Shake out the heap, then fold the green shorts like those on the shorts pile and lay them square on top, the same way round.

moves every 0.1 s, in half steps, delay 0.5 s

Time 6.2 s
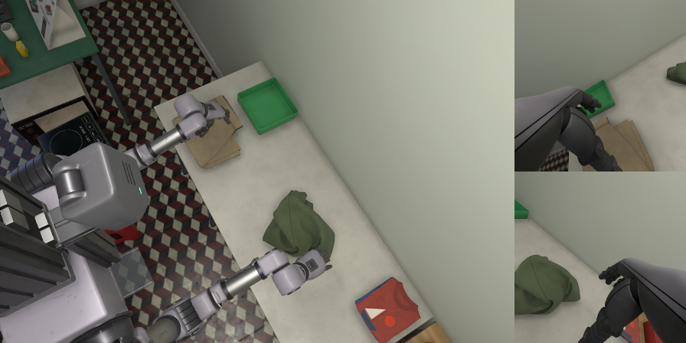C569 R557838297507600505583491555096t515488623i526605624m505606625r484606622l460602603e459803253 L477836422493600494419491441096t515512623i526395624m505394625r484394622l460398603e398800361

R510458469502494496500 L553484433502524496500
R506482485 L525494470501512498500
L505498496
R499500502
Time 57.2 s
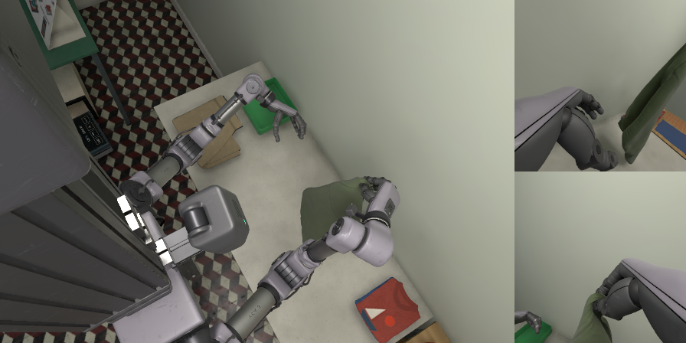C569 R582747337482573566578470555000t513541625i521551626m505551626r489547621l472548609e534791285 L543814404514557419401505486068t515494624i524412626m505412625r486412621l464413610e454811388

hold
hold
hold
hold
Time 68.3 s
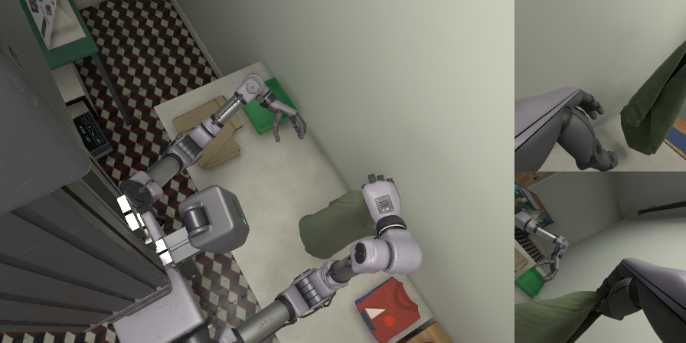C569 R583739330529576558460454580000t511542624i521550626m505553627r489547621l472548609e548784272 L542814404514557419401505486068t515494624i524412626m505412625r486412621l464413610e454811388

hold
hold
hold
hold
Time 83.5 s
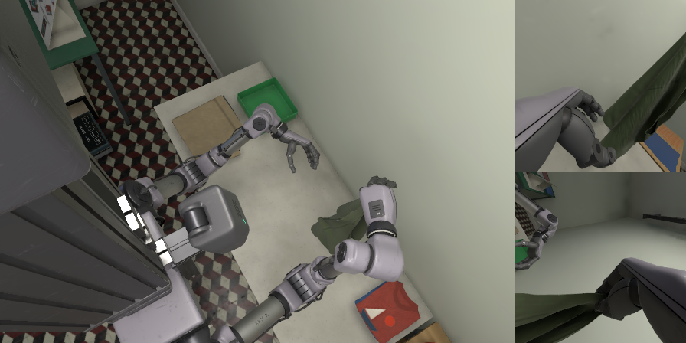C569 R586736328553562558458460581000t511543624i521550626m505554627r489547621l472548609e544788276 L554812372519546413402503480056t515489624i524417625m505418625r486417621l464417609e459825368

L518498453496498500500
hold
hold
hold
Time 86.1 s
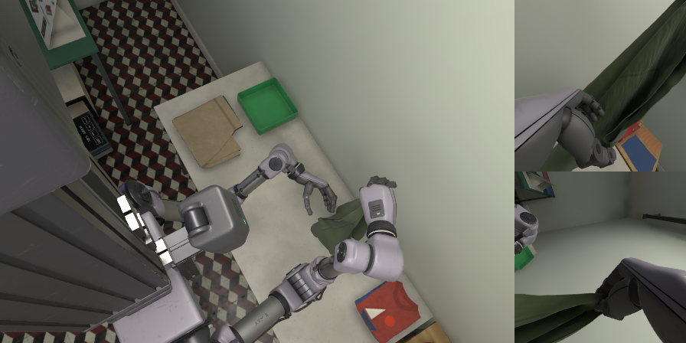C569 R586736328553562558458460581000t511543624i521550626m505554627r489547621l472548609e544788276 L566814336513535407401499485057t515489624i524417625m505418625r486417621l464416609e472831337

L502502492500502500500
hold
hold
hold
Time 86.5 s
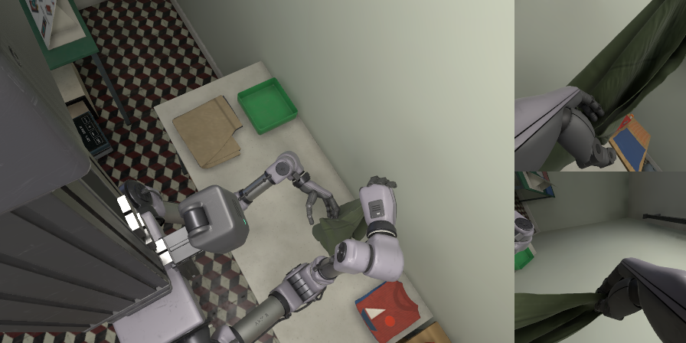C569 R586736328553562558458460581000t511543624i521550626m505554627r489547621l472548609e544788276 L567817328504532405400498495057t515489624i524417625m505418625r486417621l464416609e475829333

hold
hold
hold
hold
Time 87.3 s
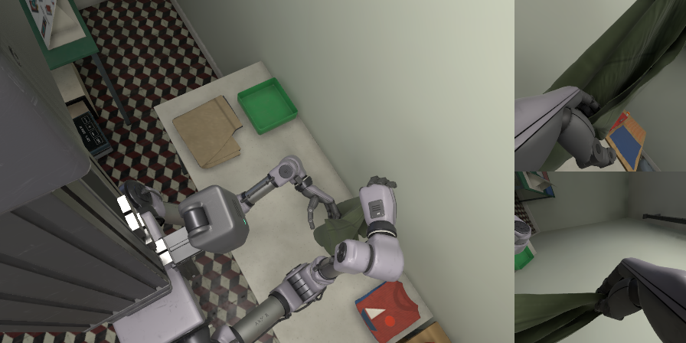C569 R586736328553562558458460581000t511543624i521550626m505554627r489547621l472548609e544788276 L568818325501531405400498498057t515489624i524417625m505418625r486417621l464416609e476829331

Lt500496500i500505500m500505500r500505500l501506500
Lt500496500i500505500m500505500r500505500l501506500
Lt500496500i499505500m500505500r500505500l501505500
Lt500496500i499505500m500505500r500505500l501505500
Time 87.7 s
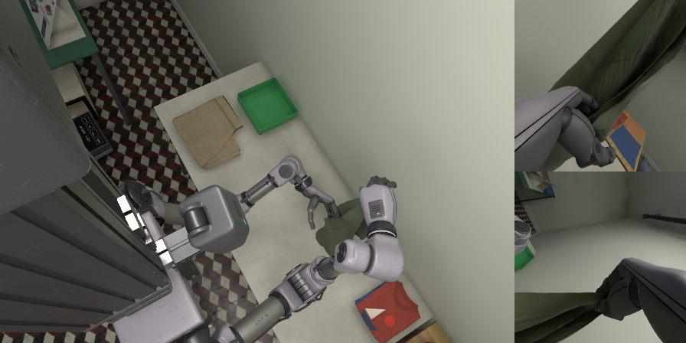C569 R586736328553562558458460581000t511543624i521550626m505554627r489547621l472548609e544788276 L568818325501531405400498498051t515486624i523420625m505420625r486419621l465420609e476829331

Lt500496500i499505500m500505500r500505500l501505500
Lt500496500i499506500m500505500r500505500l501504500
Lt500496500i499506500m500505500r500505500l501504500
Lt500496500i499506500m500505500r500505500l501504500
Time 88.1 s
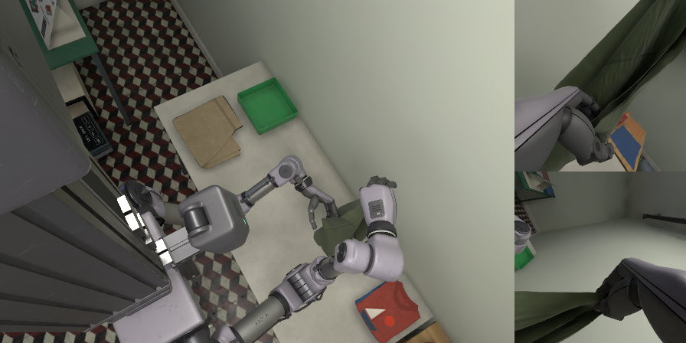C569 R586736328553562558458460581000t511543624i521550626m505554627r489547621l472548609e544788276 L568818325501531405400498498040t515481624i523426625m505427625r487426621l467428609e476829331

Lt500496500i499506500m500505500r500505500l501504500
Lt500495500i499506500m500505500r500505500l501504500
Lt500495500i499506500m500505500r500505500l501504500
Lt500495500i499506500m500505500r500505500l501504500
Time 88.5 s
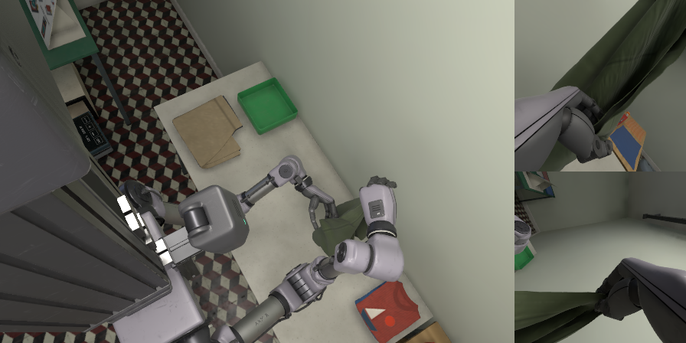C569 R586736328553562558458460581000t511543624i521550626m505554627r489547621l472548609e544788276 L568818325501531405400498498029t515477624i522433626m505433625r487432621l468434609e476829331

Lt500495500i499507499m500505500r500505500l501504500
Lt500495500i499507499m500505500r500505500l501504500
Lt500495500i499506499m500505500r500505500l501505500
Lt500495500i500505499m500505500r500505500l501505500
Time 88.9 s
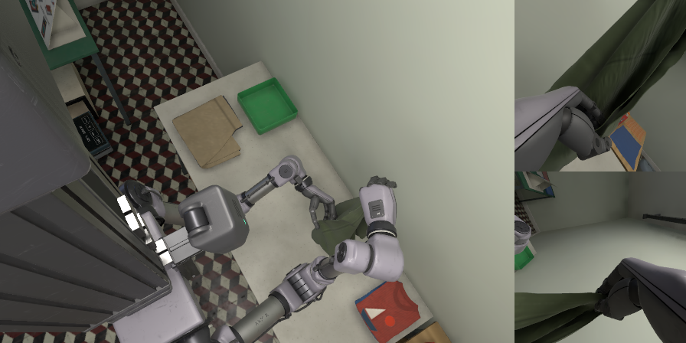C569 R586736328553562558458460581000t511543624i521550626m505554627r489547621l472548609e544788276 L568818325501531405400498498017t515472624i522440626m505440625r488439621l469439609e476829331

Lt500493500m500506500r500505500l501505500
Lt500492499r500505500l501504500
Lt502481494i499511496m500506497
Lt504463482i498521490m500511493
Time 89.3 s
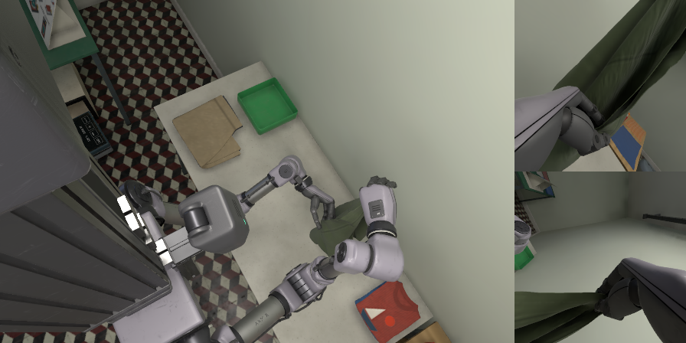C569 R586736328553562558458460581000t511543624i521550626m505554627r489547621l472548609e544788276 L568818325501531405400498498004t515466624i521448626m505446625r489445622l470444609e476829331

Lt508450469i498529484m500516490
Lt508451469
hold
Lt508451469
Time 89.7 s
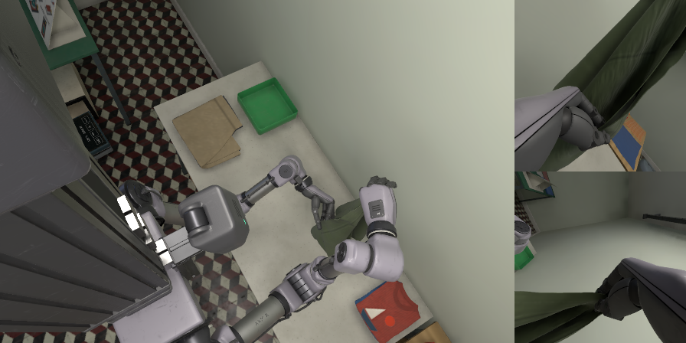C569 R586736328553562558458460581000t511543624i521550626m505554627r489547621l472548609e544788276 L568818325501531405400498498001t515465626i521449626m505450627r489451622l471450609e476829331

hold
hold
hold
hold
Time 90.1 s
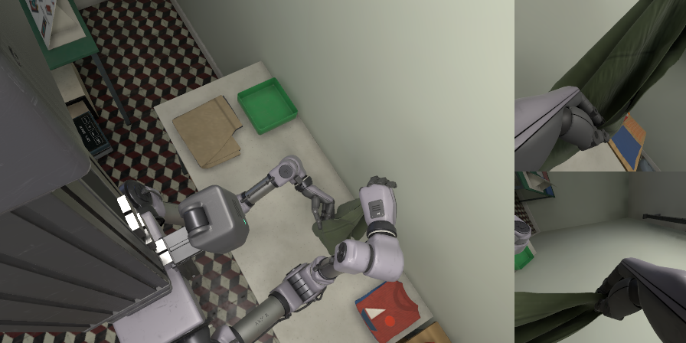C569 R586736328553562558458460581000t511543624i521550626m505554627r489547621l472548609e544788276 L568818325501531405400498498000t515463625i521449626m505450626r489453622l472451609e476829331

hold
hold
hold
hold
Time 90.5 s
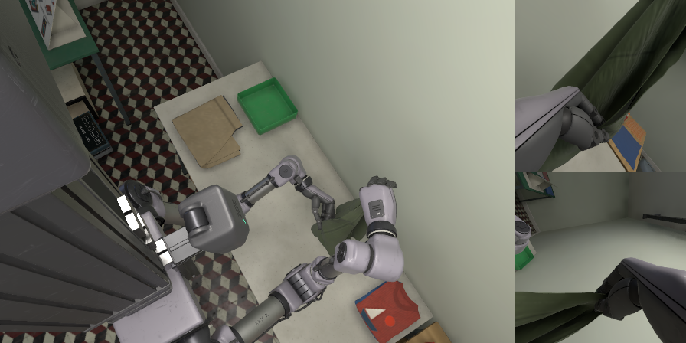C569 R586736328553562558458460581000t511543624i521550626m505554627r489547621l472548609e544788276 L568818325501531405400498498000t515463625i521449626m505450626r489453622l472451609e476829331

hold
hold
hold
hold
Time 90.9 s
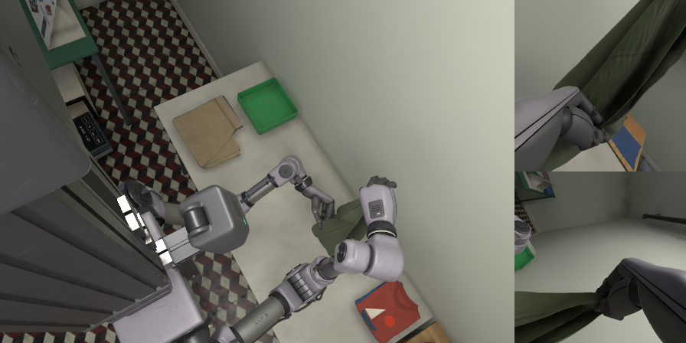C569 R586736328553562558458460581000t511543624i521550626m505554627r489547621l472548609e544788276 L568818325501531405400498498000t515463625i521449626m505450626r489453622l472451609e476829331

hold
hold
R506504492501508507500 L496484521508496497500
R513510484502516514500 L492466541518492496500
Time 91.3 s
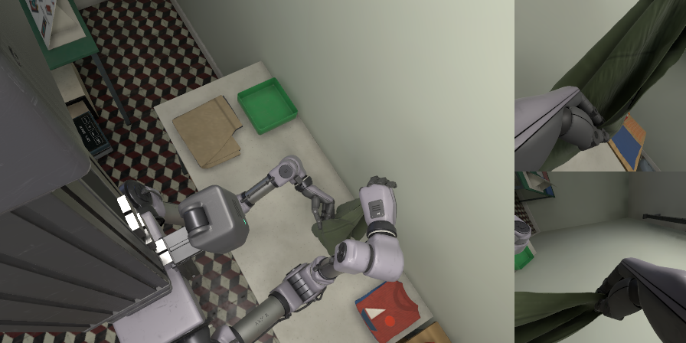C569 R586736328553562558458460581000t511543624i521550626m505554627r489547621l472548609e544788276 L568818325501531405400498498000t515463625i521449626m505450626r489453622l472451609e476829331

R514514482501520519500 L489458551522490496500
R514514482503520520500 L489458551522490496500
R514512482503520520500 L490460549521490495500
R515512481501520519500 L489458551521490495500
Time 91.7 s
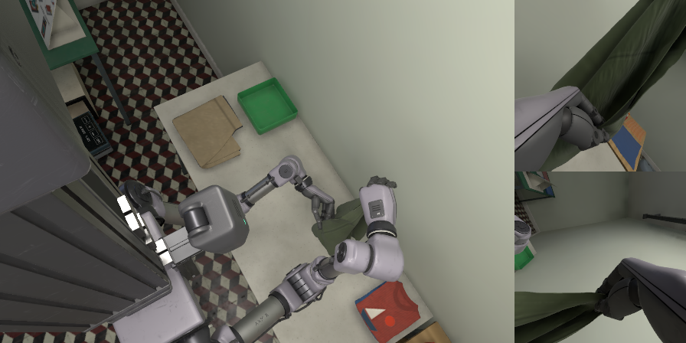C569 R586736328553562558458460581000t511543624i521550626m505554627r489547621l472548609e544788276 L568818325501531405400498498000t515463625i521449626m505450626r489453622l472451609e476829331

R514512482501520519500 L489458551521490495500
R514514482501520519500 L490460549521490495500
R515514481501520519500 L490460549522490496500
R514512482502520517500 L491460547522492496500
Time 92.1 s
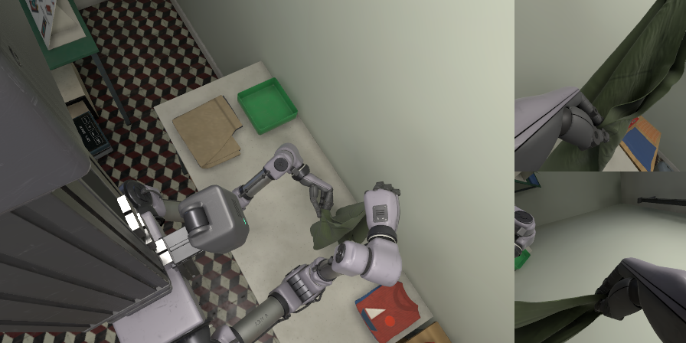C569 R589739325551568552474454585000t511543624i521550626m505554627r489547621l472548609e543790275 L566811335509544411400502491000t515463625i521449626m505450626r489453622l472452609e476827336

R514512482501520519500 L490458549521490495500
R514514482501520519500 L488460548521490495500
R510518485504520518500 L490460540523490494500
R508520489508518515500 L493458535526488493500
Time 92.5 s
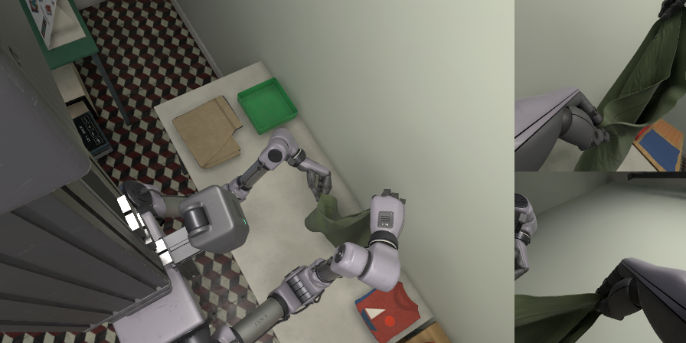C569 R592743320548574546494450587000t511543624i521550626m505554627r489547621l472548609e543792275 L564803346517557420402508484000t515463625i521449626m505450626r489453622l472452609e477825343

R506522492508516515500 L495458531526488493500
R508522493508516515500 L496458529526488493500m500517490
R507522495508518515500 L495456531526488493500
R505520494508516515500 L493458530526488493500
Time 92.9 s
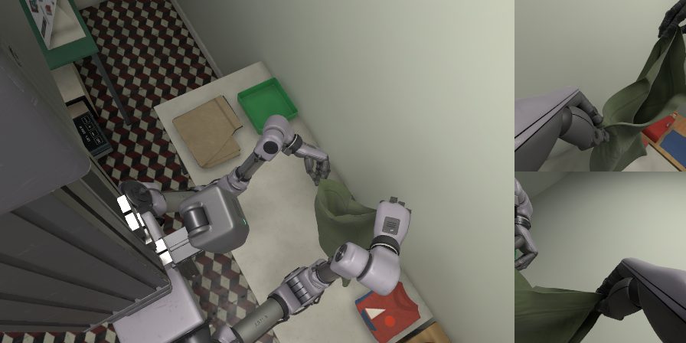C569 R595746316544580541513449585000t511543624i521550626m505554627r489547621l472548609e543793274 L562795357525568431403514479000t515462625i521449626m505450626r489453622l472452609e479821350

R505522494508516515500 L493458530527488492500
R508522493508518515500 L496458529526488493500
R506522492509518514500 L496460529526490493500
R506522492509516514500 L496460529526490493500
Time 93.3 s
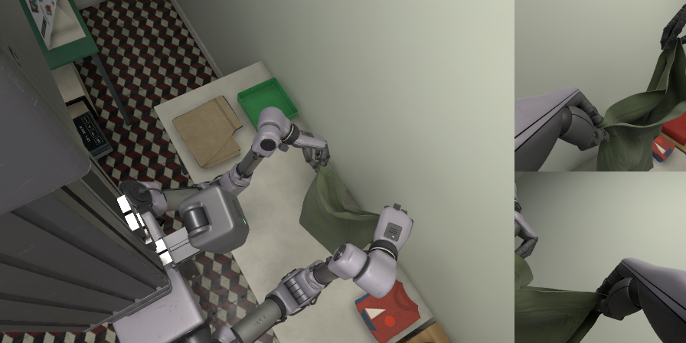C569 R596751314539583540530447579000t510543624i521550626m505554627r489547621l472548609e541797274 L561786365534578448406523474000t514462625i521449626m505450627r489453622l472452609e483817351

R506522492508516515500 L494460529526488493500
R508522493508516515500 L496458529526488493500
R508522493510518516500 L495458531526488493500
R505520494508516515500 L494462529526488493500
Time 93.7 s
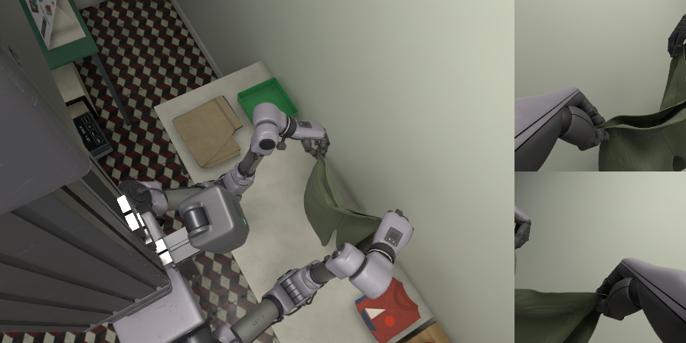C569 R597756313535584541545447572000t510543624i521550626m505554627r489547621l472548609e538800274 L560777372542584467410533471000t514462625i521449626m505450627r489453622l472452609e487813350

R505512496504510509500 L497476519516492495500
hold
R500500500
hold
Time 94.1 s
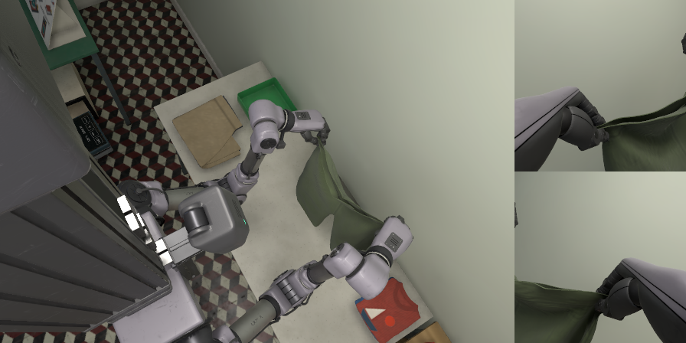C569 R599761311531585542559448562000t510543624i521550626m505554627r489547621l472548609e536804274 L560769379548587487415543472000t515462625i521449626m505449627r489453622l472452609e491808350

hold
hold
hold
hold
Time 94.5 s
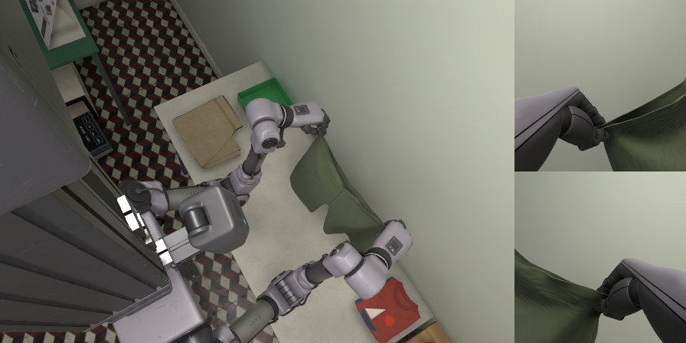C569 R599764310528586543567451555000t510543624i521550626m505554627r489547621l472548609e535806274 L559764384551586500418549472000t514462625i521449626m505449627r489453622l472452609e493806349

hold
hold
hold
hold
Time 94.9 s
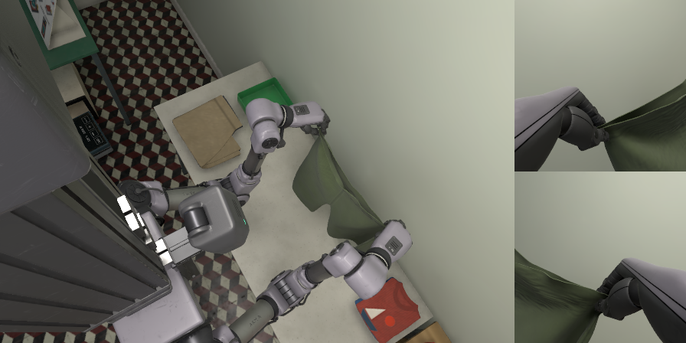C569 R599764310528586543567451555000t510543624i521550626m505554627r489547621l472548609e534806274 L559764384551586500418549472000t514462625i521449626m505449627r489453622l472452609e493806349

hold
hold
hold
hold
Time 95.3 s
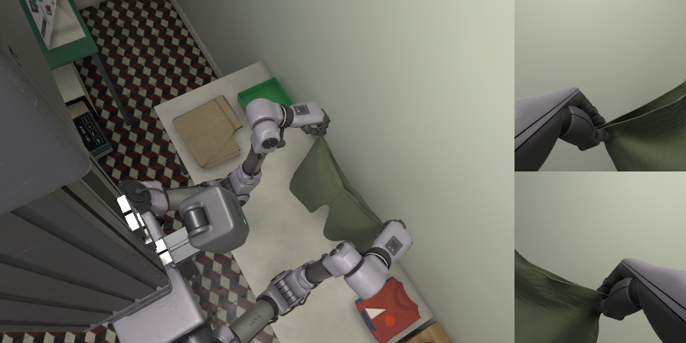C569 R599764310528586543567451555000t510543624i521550626m505554627r489547621l472548609e534806274 L559764384551586500418549472000t514462625i521449626m505449627r489453622l472452609e493806349

hold
hold
hold
hold
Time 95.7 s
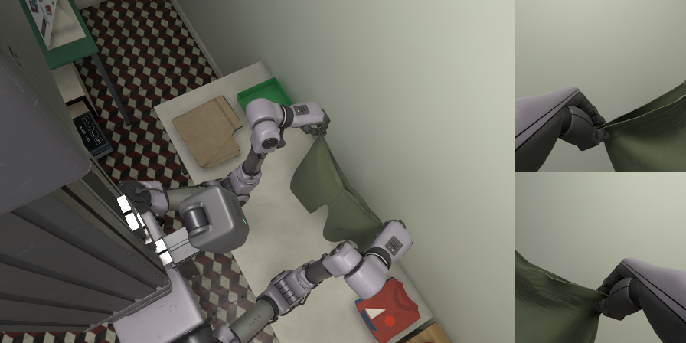C569 R599764310528586543567451555000t510543624i521550626m505554627r489547621l472548609e534806274 L559764384551586500418549472000t514462625i521449626m505449627r489453622l472452609e493806349

hold
hold
hold
hold
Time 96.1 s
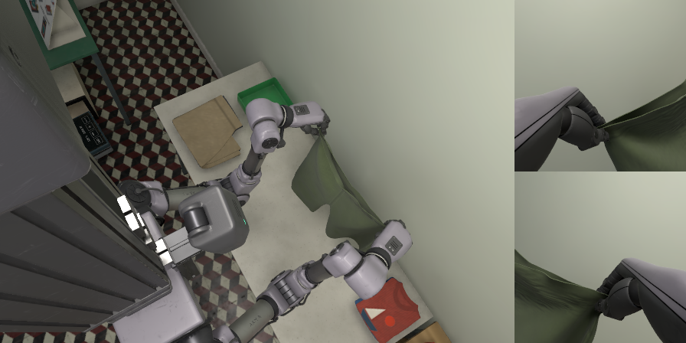C569 R599764310528586543567451555000t510543624i521550626m505554627r489547621l472548609e534806274 L559764384551586500418549472000t514462625i521449626m505449627r489453622l472452609e493806349

hold
hold
hold
hold
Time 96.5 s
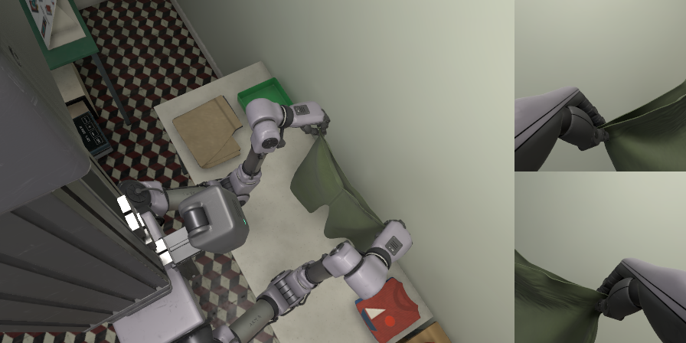C569 R599764310528586543567451555000t510543624i521550626m505554627r489547621l472548609e534806274 L559764384551586500418549472000t514462625i521449626m505449627r489453622l472452609e493806349

hold
hold
hold
hold
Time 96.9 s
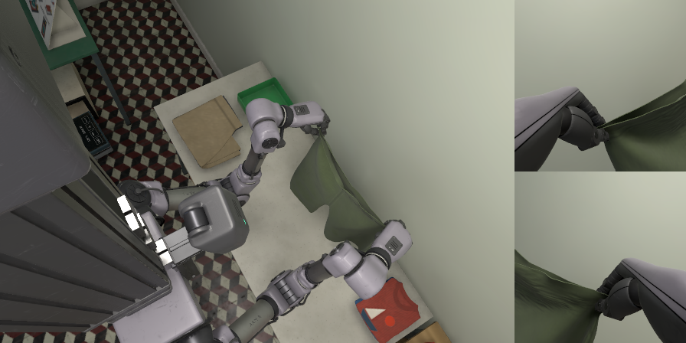C569 R599764310528586543567451555000t510543624i521550626m505554627r489547621l472548609e534806274 L559764384551586500418549472000t514462625i521449626m505449627r489453622l472452609e493806349

hold
hold
hold
hold
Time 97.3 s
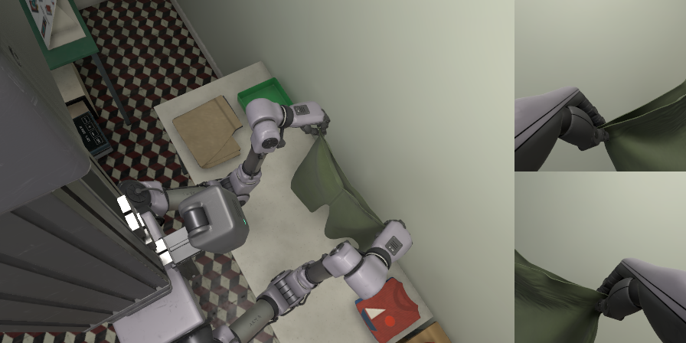C569 R599764310528586543567451555000t510543624i521550626m505554627r489547621l472548609e534806274 L559764384551586500418549472000t514462625i521449626m505449627r489453622l472452609e493806349

hold
hold
hold
hold
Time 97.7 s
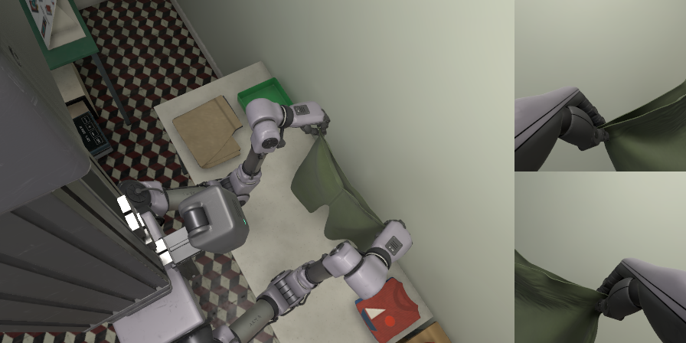C569 R599764310528586543567451555000t510543624i521550626m505554627r489547621l472548609e534806274 L559764384551586500418549472000t514462625i521449626m505449627r489453622l472452609e493806349

hold
hold
hold
hold
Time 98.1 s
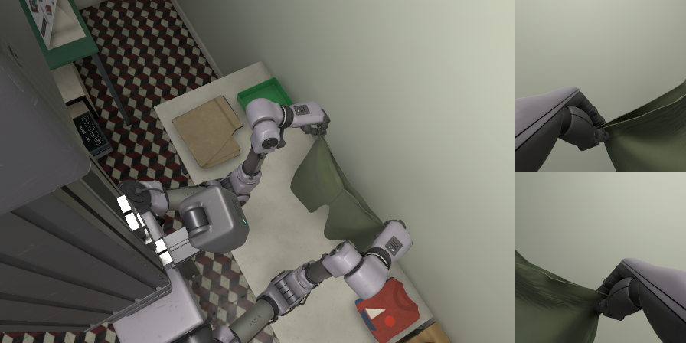C569 R599764310528586543567451555000t510543624i521550626m505554627r489547621l472548609e534806274 L559764384551586500418549472000t514462625i521449626m505449627r489453622l472452609e493806349

hold
hold
hold
hold
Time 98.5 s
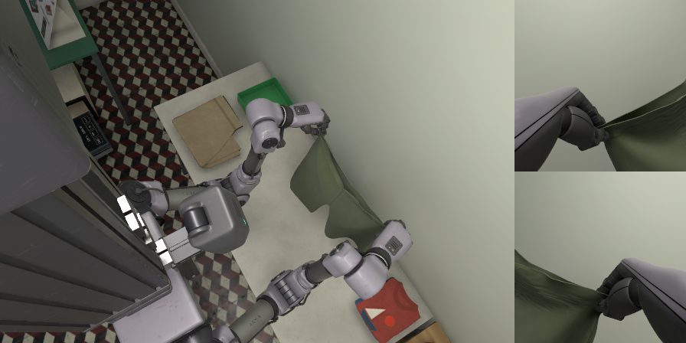C569 R599764310528586543567451555000t510543624i521550626m505554627r489547621l472548609e534806274 L559764384551586500418549472000t514462625i521449626m505449627r489453622l472452609e493806349

hold
hold
hold
hold
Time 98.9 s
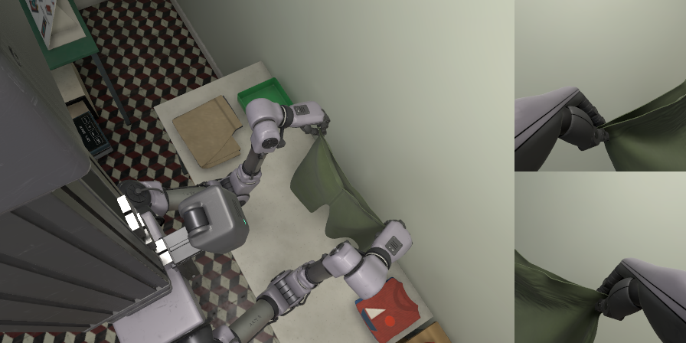C569 R599764310528586543567451555000t510543624i521550626m505554627r489547621l472548609e534806274 L559764384551586500418549472000t514462625i521449626m505449627r489453622l472452609e493806349

hold
hold
hold
hold
